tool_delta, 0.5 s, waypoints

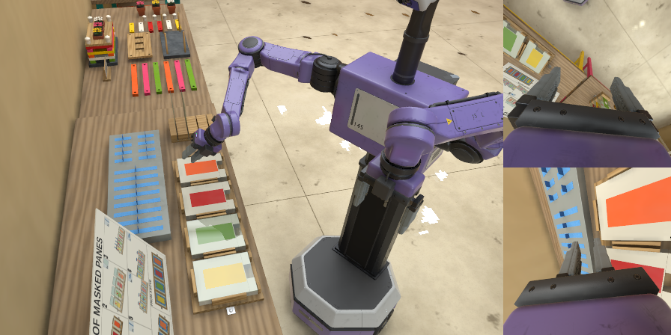R -194 942 1072, -65 75 11, 75 63 19, 26. L 281 630 554, 0 100 0, 72 0 -70, 94. Base. Camera 1054, 2 68 73, 100 -2 0

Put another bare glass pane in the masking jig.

R699466504446487505500 L500500500 B500500500
